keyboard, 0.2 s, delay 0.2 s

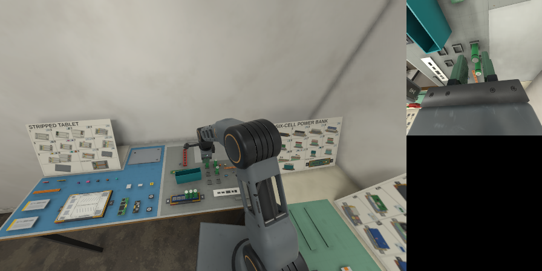R 12 617 464, 0 100 0, -12 0 99, 30. Base. Camera 1530, 0 69 73, 100 0 0

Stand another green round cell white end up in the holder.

> f11
